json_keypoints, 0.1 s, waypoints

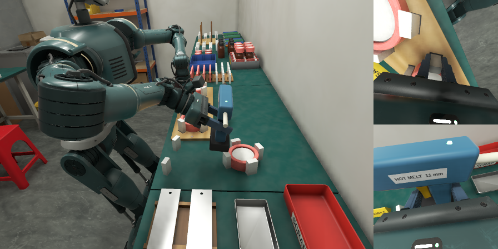R 477 -203 177, 87 -1 -50, -1 -100 0, 58. L 308 178 44, 1 -1 -100, -71 71 -1, 24. Base. Camera 438 -745 513, -12 84 -52, 99 9 -8
{"right": {"points": [372.7, -201.3, 236.5, 477.2, -164.2, 176.4, 476.1, -241.8, 176.8]}, "left": {"points": [307.2, 179.2, 164.1, 292.6, 193.7, 43.8, 324.1, 162.3, 44.4]}, "base": [0.0, 0.0, 0.000]}

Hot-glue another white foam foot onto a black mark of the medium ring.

{"right": {"points": [372.2, -201.5, 236.8, 477.0, -166.0, 177.2, 475.6, -241.2, 177.4]}, "left": {"points": [307.1, 179.4, 164.2, 284.9, 201.7, 43.8, 332.0, 154.8, 44.7]}, "base": [0.4, 0.0, 0.000]}
